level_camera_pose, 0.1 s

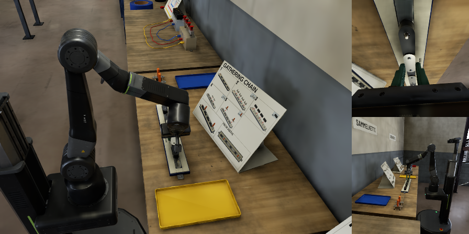R -8 737 824, -9 86 51, -98 0 -18, 23. Base. Camera 793, 0 61 79, 100 0 0
R498684456491586551402500482023 B500500500

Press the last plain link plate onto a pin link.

R498685456491586550402500482000
